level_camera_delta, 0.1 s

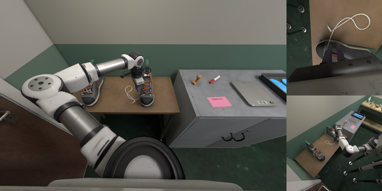R -39 484 455, 0 100 1, -40 -1 92, 15. Base. Camera 602, 0 77 63, 100 0 0

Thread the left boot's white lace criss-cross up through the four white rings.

R490548490499499500500 B500500500
